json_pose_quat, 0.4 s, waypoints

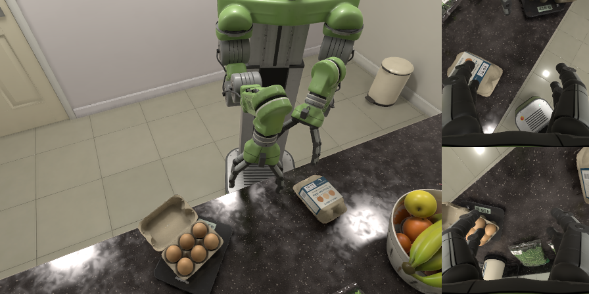R 640 -151 173, 18 -9 -98, 12 99 -6, 114, tips 18 -65 146, 18 65 147, -18 65 147, -18 -65 147. L 512 -22 162, 50 -35 -79, -58 -81 -1, 126, tips 18 74 146, 18 -74 147, -18 -74 147, -18 74 147. Camera 1111 -242 860, -66 -1 -75, 0 100 -1
{"right": {"position": [0.640, -0.151, 0.173], "rotation": [0.092, 0.057, 0.993, -0.038], "gripper": 0.114, "thumb": [0.018, -0.065, 0.146], "index": [0.018, 0.065, 0.147], "middle": [-0.018, 0.065, 0.147], "ring": [-0.018, -0.065, 0.147]}, "left": {"position": [0.512, -0.022, 0.162], "rotation": [0.097, 0.901, -0.291, 0.308], "gripper": 0.126, "thumb": [0.018, 0.074, 0.146], "index": [0.018, -0.074, 0.147], "middle": [-0.018, -0.074, 0.147], "ring": [-0.018, 0.074, 0.147]}}

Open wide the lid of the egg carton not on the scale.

{"right": {"position": [0.637, -0.048, 0.166], "rotation": [0.059, -0.046, 0.997, -0.021], "gripper": 0.115, "index": [0.018, 0.066, 0.147], "ring": [-0.018, -0.066, 0.147]}, "left": {"position": [0.446, 0.011, 0.130], "rotation": [0.102, 0.897, -0.307, 0.302], "thumb": [0.019, 0.073, 0.147]}}
